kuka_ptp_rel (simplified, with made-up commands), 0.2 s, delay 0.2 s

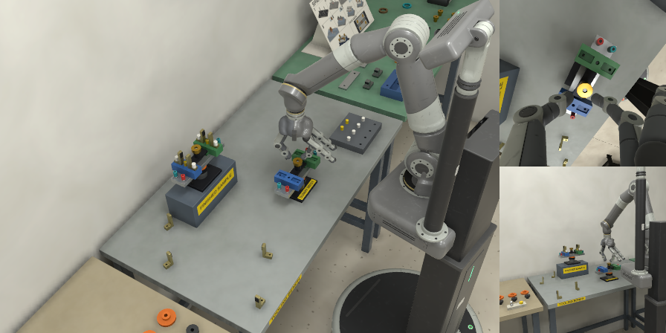R joints -12 12 6 121 -18 54 150, 473 124 172, 0 -2 -100, -81 -58 1, 31, tips 0 -29 176, 30 124 157, 0 26 178, -30 124 157. Torso joints 785. Base. Camera -455 1213 1494, 53 -49 -69, -72 -69 -6

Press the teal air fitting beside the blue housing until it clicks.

PTP_REL {A1 0.85, A2 0.76, A3 2.53, A4 -1.17, A5 -0.69, A6 0.67, A7 -15.30}
GRIP(22.9)
SET_thumb({thumb_x 0.0, thumb_y -1.7, thumb_z 0.6})
SET_index({index_x 0.0, index_y 0.0, index_z 0.7})
SET_middle({middle_x 0.0, middle_y 4.6, middle_z 1.3})
SET_ring({ring_x 0.0, ring_y 1.4, ring_z 0.0})
